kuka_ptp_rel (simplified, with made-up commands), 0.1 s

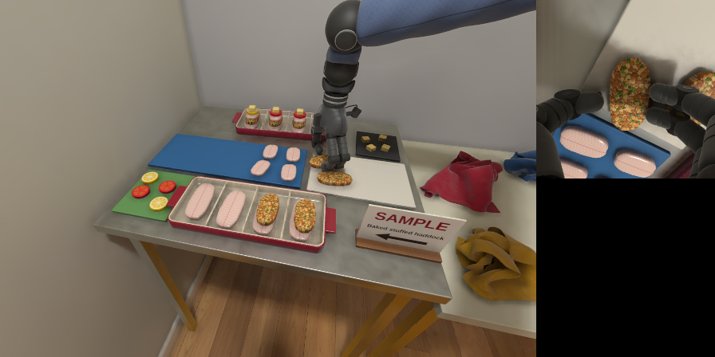R joints 125 34 -125 110 -67 22 -31, 728 -199 23, 0 0 -100, -97 -22 0, 49, tips 0 -36 159, 15 35 161, -15 35 161. Torso joints 532. Base. Head -2 41. Camera 140 -8 475, 75 -3 -66, -4 -100 0

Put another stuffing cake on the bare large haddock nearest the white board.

PTP_REL {A1 0.05, A2 -0.14, A3 -0.02, A4 0.01, A5 -0.16, A6 0.05, A7 0.06}
GRIP(37.5)
